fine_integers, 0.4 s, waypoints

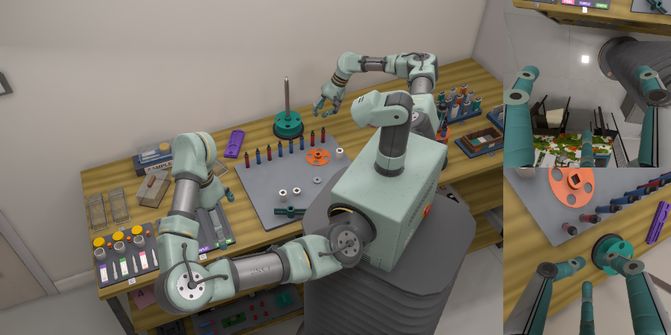R 494 -514 128, 30 26 -92, 95 2 31, 34, tips 0 -12 147, 20 11 147, -36 21 147. L 337 301 464, 0 0 -100, 0 -100 0, 142, tips 0 82 147, 71 -41 147, -71 -41 147. Base. Camera -240 797 1429, 45 -52 -73, -81 -58 -8
49435,-51409,12753,20850,22141,6258,3440,0,-1153,14652,1977,1144,14703,-3561,2077,14696,33704,30135,46363,31407,7,-18,14210,0,8201,14657,7109,-4105,14653,-7108,-4104,14654,0,0,0

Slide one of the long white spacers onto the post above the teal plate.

41628,-49043,12306,15851,27591,6836,3419,0,-1156,14649,2024,1198,14687,-3577,2098,14696,33734,30133,46349,31403,8,-7,14210,0,8201,14657,7109,-4105,14653,-7108,-4104,14654,17,7,5
